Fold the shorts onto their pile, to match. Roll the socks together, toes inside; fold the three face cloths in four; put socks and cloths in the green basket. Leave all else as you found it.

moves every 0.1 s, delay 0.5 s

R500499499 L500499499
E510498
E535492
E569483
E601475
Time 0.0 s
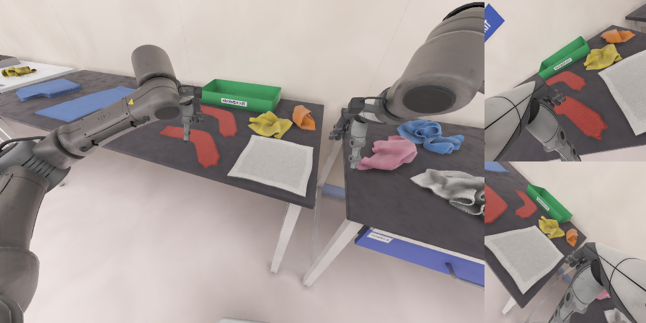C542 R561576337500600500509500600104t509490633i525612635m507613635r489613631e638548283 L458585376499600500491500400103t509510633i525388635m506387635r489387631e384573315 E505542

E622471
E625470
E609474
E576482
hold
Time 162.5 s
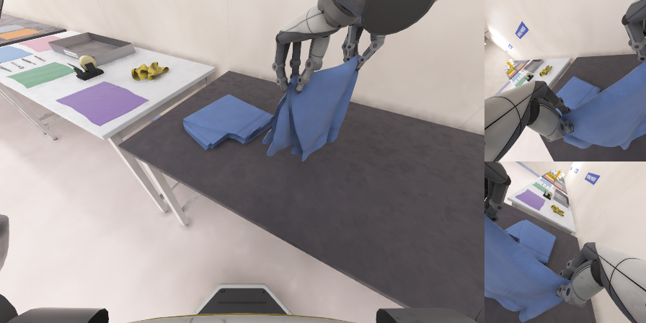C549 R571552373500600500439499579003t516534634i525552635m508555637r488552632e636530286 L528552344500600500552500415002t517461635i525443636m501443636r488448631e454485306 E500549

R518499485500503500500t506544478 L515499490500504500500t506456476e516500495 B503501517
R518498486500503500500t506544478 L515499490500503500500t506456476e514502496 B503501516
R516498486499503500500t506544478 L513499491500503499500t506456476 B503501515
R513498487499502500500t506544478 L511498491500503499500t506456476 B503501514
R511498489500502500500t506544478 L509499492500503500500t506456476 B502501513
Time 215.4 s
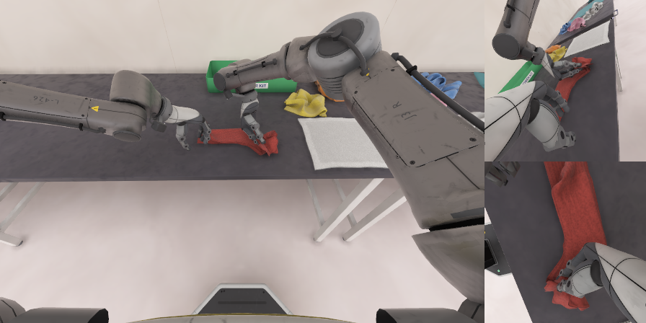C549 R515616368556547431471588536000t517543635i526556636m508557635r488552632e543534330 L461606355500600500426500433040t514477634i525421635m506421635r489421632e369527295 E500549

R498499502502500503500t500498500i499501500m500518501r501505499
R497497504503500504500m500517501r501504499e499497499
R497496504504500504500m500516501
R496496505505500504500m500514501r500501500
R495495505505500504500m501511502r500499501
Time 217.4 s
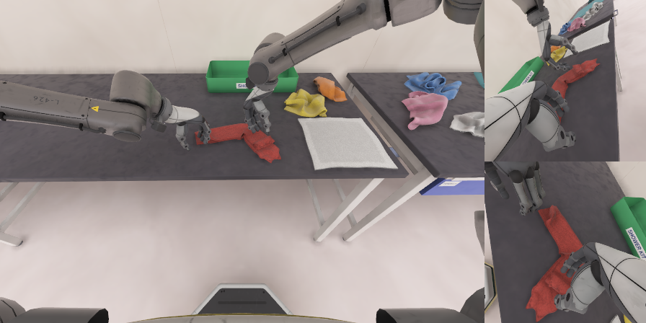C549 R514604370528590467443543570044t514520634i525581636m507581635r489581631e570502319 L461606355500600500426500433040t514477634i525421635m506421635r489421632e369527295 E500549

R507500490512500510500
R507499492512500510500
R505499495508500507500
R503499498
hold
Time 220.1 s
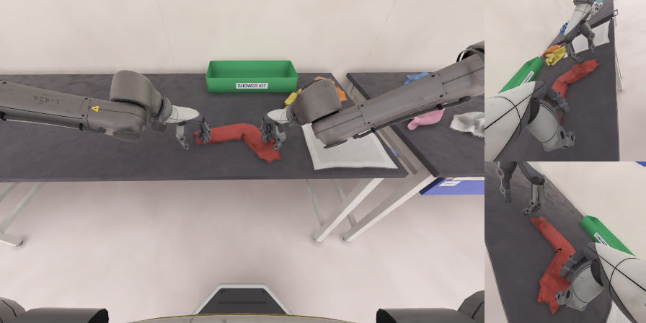C549 R523610359499600500449499586028t515528634i525572636m507572635r489572631e611519309 L461606356500600500426500433040t514477634i525421635m506421635r489421632e369528296 E500549

R501504499
hold
hold
hold
hold
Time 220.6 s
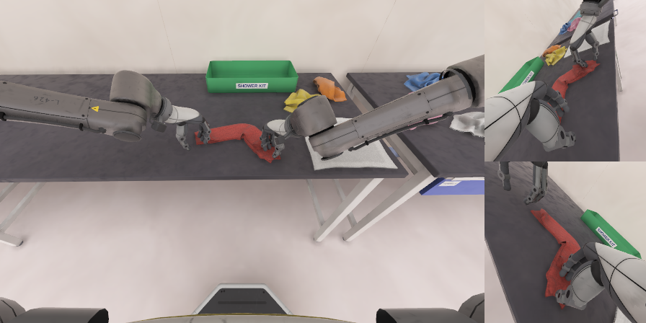C549 R523618358500600500451500587026t515529634i525571635m507572635r489572631e611525312 L461606356500600500426500433040t514477634i525421635m506421635r489421632e369528295 E500549

R500499499
R499499499
hold
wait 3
R500501499
R500502499
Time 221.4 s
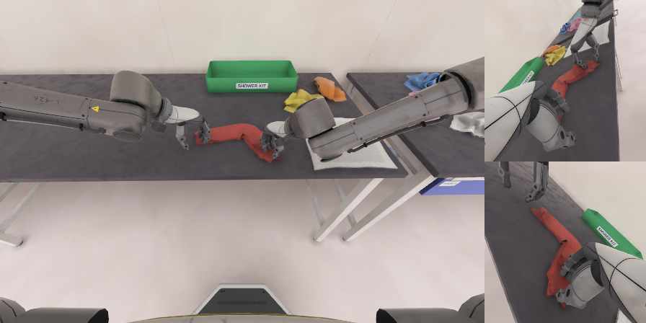C549 R523619358500600500451500587026t515530634i525572635m507572635r489572631e611526312 L461606356500600500426500433040t514477634i525421635m506421635r489421632e369528295 E500549

R500503499
R500502499
R500502499
R501502499
R501503499
R501504499
Rm500500501
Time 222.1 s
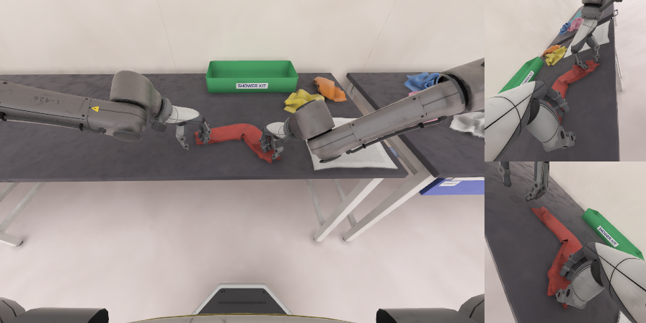C549 R523620358500600500451500587026t515530634i525572635m507572635r489572631e611527312 L461606356500600500426500433040t514477634i525421635m506421635r489421632e369528296 E500549

R501503499
R501502499
Ri500501501
hold
hold
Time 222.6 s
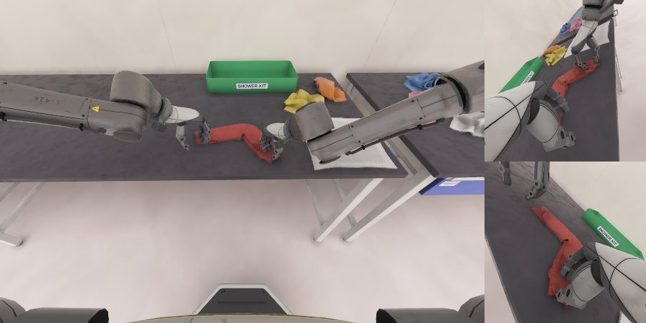C549 R523621358499600501451499587025t515530634i525571635m507572635r489572631e611528313 L461606356500600500426500433040t514477634i525421635m506421635r489421632e369528296 E500549

Rt501504499i500498500m500497500r499497500
R500502500t501506500i500495500m500495500r499495500
Rr500495500
R499502500i500495500m500495500r500495500
R499502501t501504500i500495500m500495500r500495500
Rt501505500i500495500r500495500
R500502501i500495500m500496500r500495500
R500503501t501505500i500495500m500496500r500495500
R500503501t501505500i500495500m500496500r500495500
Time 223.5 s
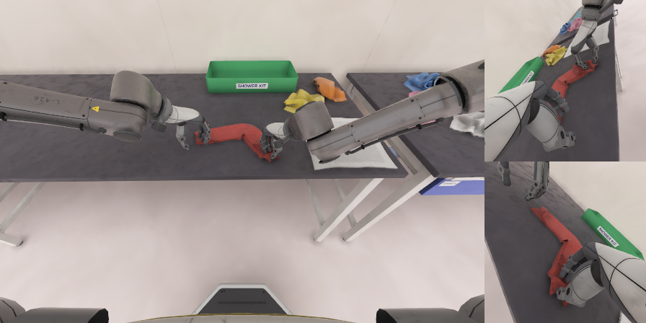C549 R522620358499600501451499587016t516534634i525567635m507567635r488568631e611528313 L461606356500600500426500433040t514477634i525421635m506421635r489421632e369528296 E500549

R500502501t501505500i500495500m500496500r500495500
Rt501505500i500495500m500496501r500494500
Rt501507499i500495499m500496500r500494500
R501503499t501503499i500495499m500495500
Rt501506498i500498499m500499499
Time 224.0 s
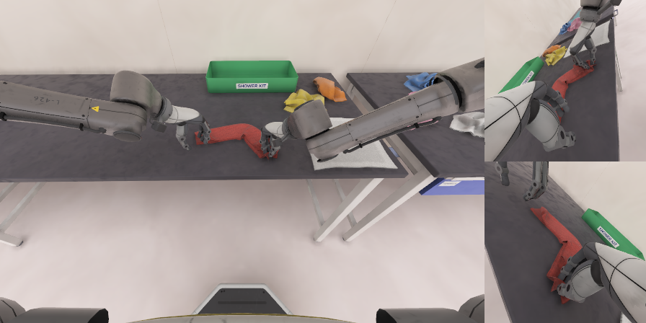C549 R522620360499600501451499587004t517540635i525560635m507560635r489560632e610528313 L461606356500600500426500433040t514477634i525421635m506421635r489421632e369528296 E500549

Rt503521493i498490496m499495497
Rt505537484i495483492m499491495
Rt507548473i493477487m499487493
Rt507548473i492478488
Rt507547474
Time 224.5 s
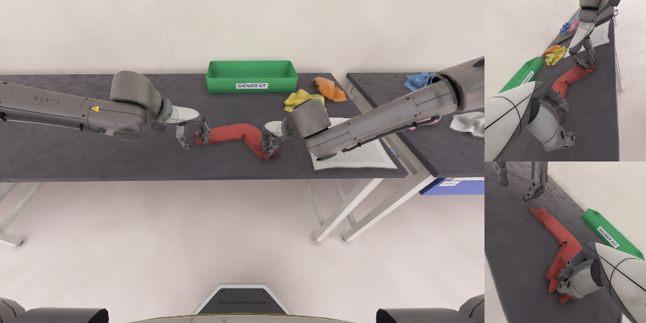C549 R521620360499600501451499587000t517540636i525555636m507556636r489552632e609528314 L461606356500600500426500433040t514477634i525421635m506421635r489421632e369528296 E500549

Rt507546474
Rt507546474i492477488
R500498500499500499500t507546474
R500494501496500498500t507546474
R498490503494500496500t507546474
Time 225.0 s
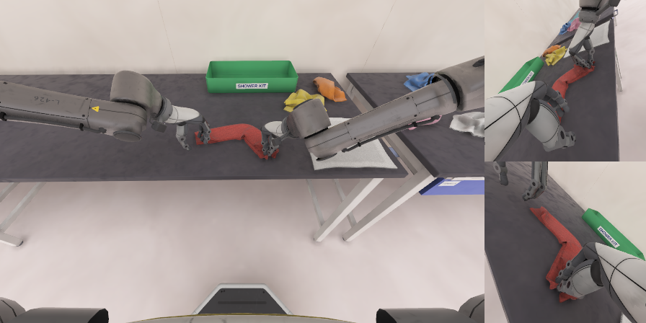C549 R522620360500600500451500587000t517542635i527553635m508556635r489551632e609528314 L461606356500600500426500433040t514477634i525421635m506421635r489421632e369528296 E500549

R497485504492500495500t507545474
R496483506490500494500t507545474
R495484509488500493500t507545474
R493487513488500492500t507545474
R491489517488500492500t507545474e455481509
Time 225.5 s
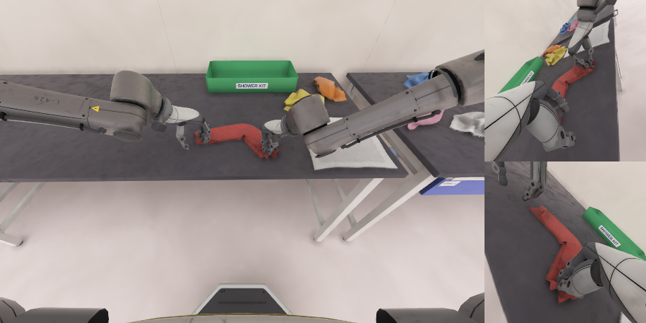C549 R521619360501600497451504587000t517543635i526554636m509557635r489551632e608525314 L461606356500600500426500433040t514477634i525421635m506421635r489421632e369528295 E500549

R490492518488500492500t507545474e463499513
R490495517487500493500t506545474
R491499516487500493500t506545474
R491503515488500493500t506545474
R491507513489500493500t506545474
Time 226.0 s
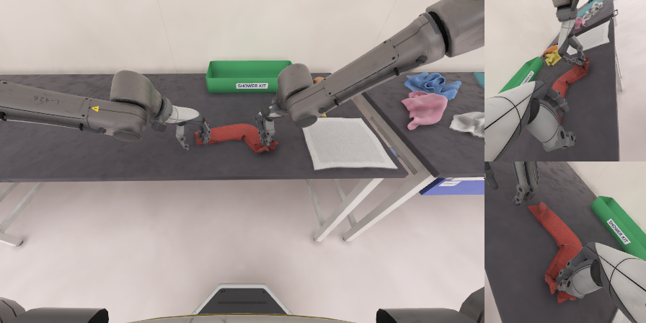C549 R519612365513597477452526584000t517543635i526554636m509557635r489551632e590507316 L461606356500600500426500433040t514477634i525421635m506421635r489421632e369528296 E500549

R492509512490500494500t506545474
R494510510492500495500t506545474
R497509507494500496500t506545474
R498506504496500497500t506545474
Rt506545474
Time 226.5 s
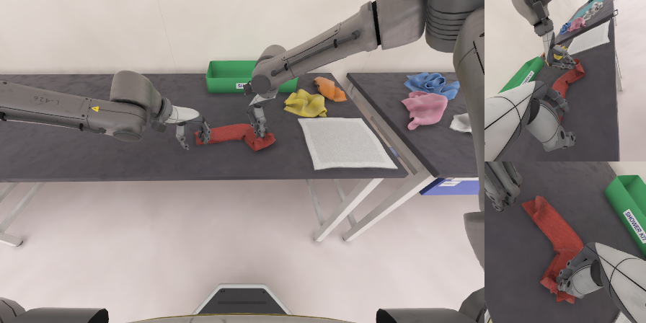C549 R514611373524587456457550575000t517543635i526554636m509557635r489551632e574512323 L461606355500600500426500433040t514477634i525421635m506421635r489421632e369528295 E500549

R501500500500500500500t506545474
Rt506545474
Rt506545474
Rt506545474
Rt506545474
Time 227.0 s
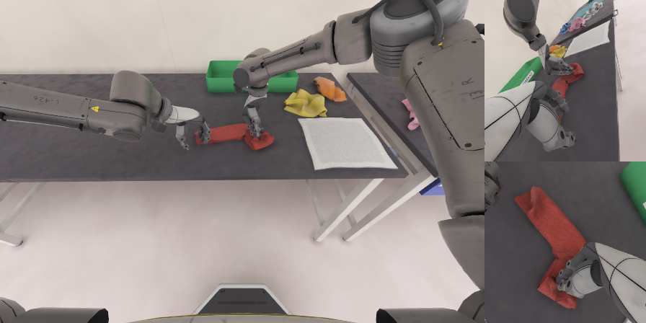C549 R512615377530579446462562569000t517544635i526554636m509557635r489551632e563523328 L461606355500600500426500433040t514477634i525421635m506421635r489421632e369528295 E500549

R501498499501500501500t504535482i495483491m497491495r500504500
R501498499503500502500t501511494i498500497m498502498r500509500
R500497499503500502500t498491499i500513500m498511500r500513500
R500497499503500502500t498486500i501516501m499513500r500516501
R500497500503500502500t497483501i500513500m499512501r500510500
R501498500503500502500t498491500i500505499m500505500r500506500e500497499
R499498503504500502500t500498500m501500500
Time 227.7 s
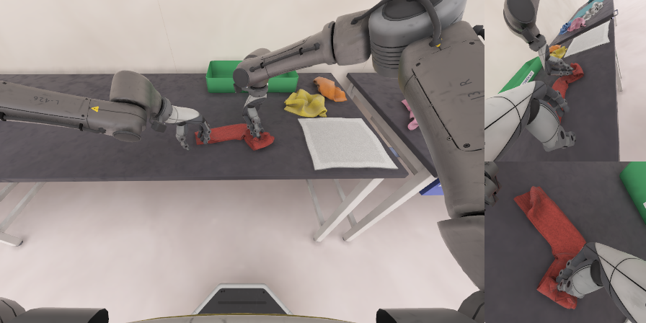C549 R512615377530579446461562569000t517544635i525555636m508557635r489552632e563523328 L461606355500600500426500433040t514477634i525421635m506421635r489421632e369528295 E500549

R497497505505500502500i500498500
R497497507505500503500m500499500
R497497507505500503500
R497498507505500503500
R496497507506500503500
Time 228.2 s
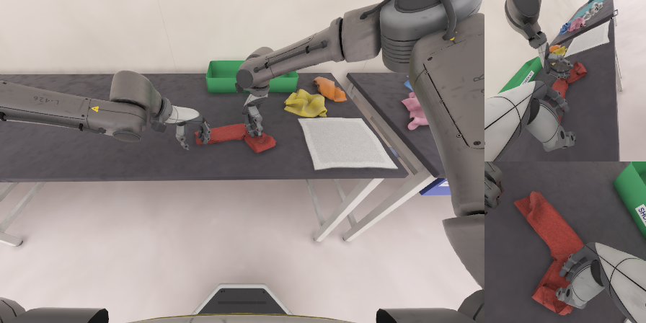C549 R512615378527583451459556572025t515530634i525572636m506571635r488569632e565520327 L461606355500600500426500433040t514477634i525421635m506421635r489421632e369528295 E500549

R496498506506500503500
R496497506506500504500
R499491504508500505500
R501484500511500506500
R503480497513500507500
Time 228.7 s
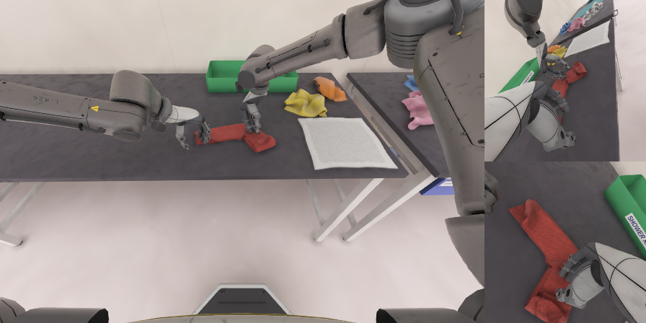C549 R509614382524588458457548576022t515531634i525570635m506570635r488570632e566519327 L461606355500600500426500433040t514477634i525421635m506421635r489421632e369527295 E500549

R503481495513500507500e514477488
R506485491512500507500
R509490484512500507500e530490488
R512493479512500508500e546507490
R513494478511500508500e551518491
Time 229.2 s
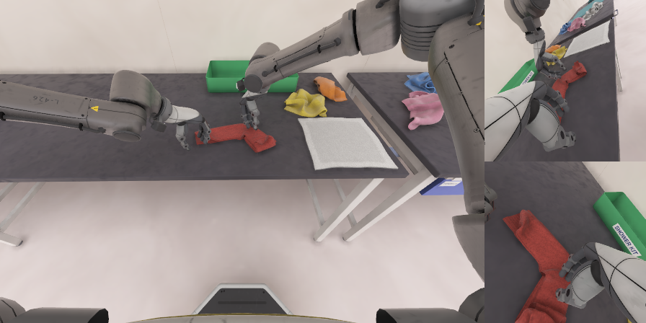C549 R508610385517594471454534582022t515531634i525570635m506570635r488570632e569514324 L461606355500600500426500433040t514477634i525421635m506421635r489421632e369527295 E500549

R513493479511500507500
R511493480511500507500
R507495487508500505500
hold
R501499500
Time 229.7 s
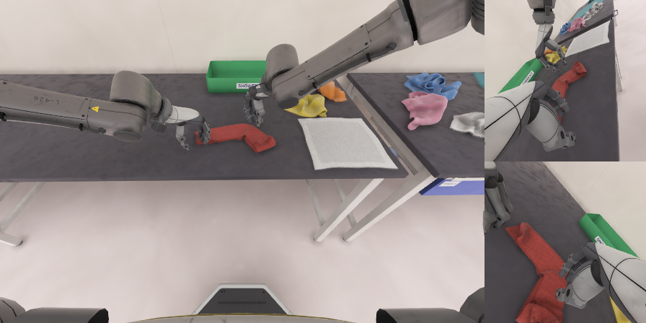C549 R510604382507599491451511586022t515531634i525570635m506570635r488570632e584506318 L461607356500600500426500433040t514477634i525421635m506421635r489421632e370528295 E500549

hold
Rt500498500i500502500m500502500r500502500
R502502497t499495500i500505500m500505500r500505500
R504506494t499492500i500509500m500508500r500509500
R505510491t499491500i500509500m500509500r500509500
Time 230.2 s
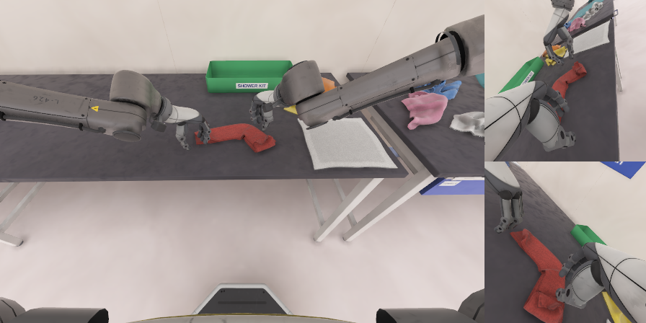C549 R513601374496600508451490587022t515531634i525570635m506570635r488570632e602515314 L461606356500600500426500433040t514477634i525421635m506421635r489421632e369527296 E500549

R505512490t499494500
R505514490500501501500
R505514492
R503515494
R502515496501500500500e501513504
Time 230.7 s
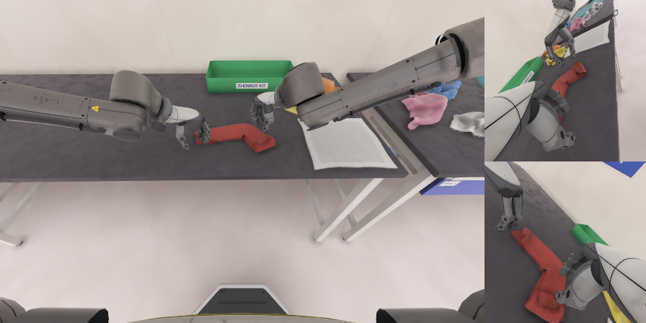C549 R514602374496600508451491587028t515528634i525573635m506573635r488573632e603516314 L461606356500600500426500433040t514477634i525421635m506421635r489421632e369527295 E500549

R501515497
R501515498
R500515498
R500514499
R500511499
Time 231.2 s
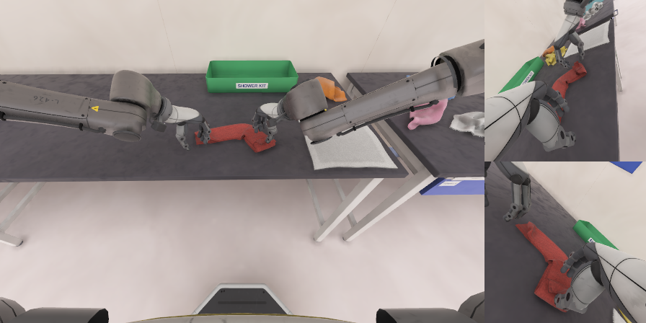C549 R516610369495600508452491587043t514521634i525581636m507581635r488581632e607524314 L461606356500600500426500433040t514477634i525421635m506421635r489421632e369527295 E500549

R501508499
R501504499
hold
hold
hold
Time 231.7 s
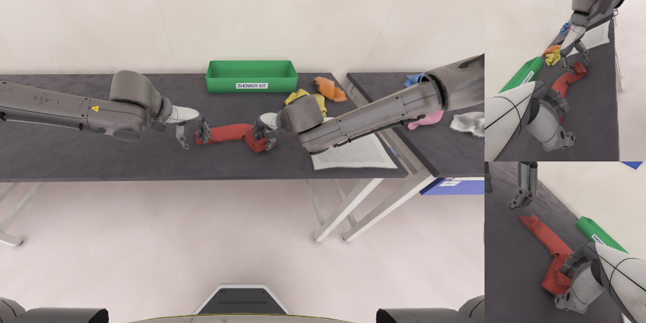C549 R516618369495599509452490587043t514521634i525581636m507581635r488581632e607530316 L461606356500600500426500433040t514477634i525421635m506421635r489421632e369528295 E500549

R500502500501499500500t501504500i500496500m500497500r500496500
R500503501t501505500i500495500m500495500r500494500
R500504502i500495500
R499504503501500501500t501505500i500495500m500495500r500495500
R499504503502500501500t501505500m500496500
R499504503
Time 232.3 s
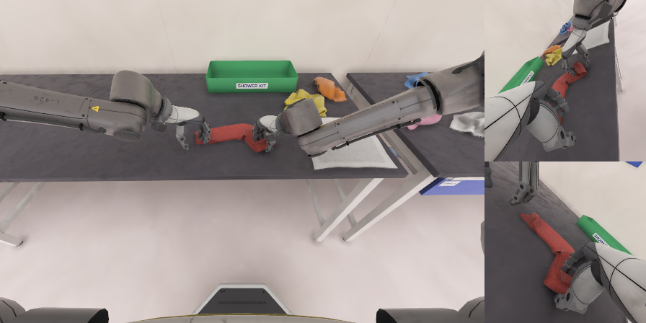C549 R517620369495600508452490587043t514521634i525581636m507581635r488581632e607532316 L461606356500600500426500433040t514477634i525421635m506421635r489421632e369528296 E500549

Rt501506500
Rt501506500
Rt501506499i500497499m500499500r500497500
Rt501514497i499492498m500496499r500494500
Rt502522494i499488497m500494498r500494500
